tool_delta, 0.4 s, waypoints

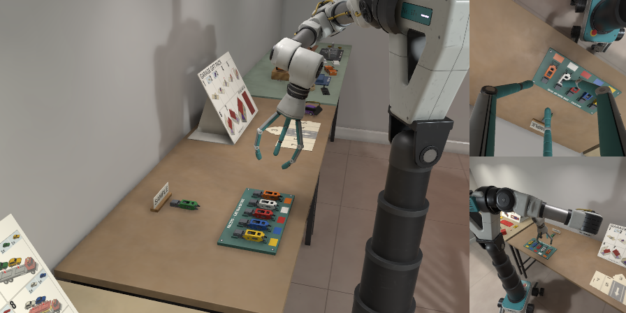R 133 599 1329, -25 97 5, -25 -1 -97, 73, tips 0 -43 200, 37 21 199, -37 21 199. Base. Camera 746, 1 41 91, 100 -3 0

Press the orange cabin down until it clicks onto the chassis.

done
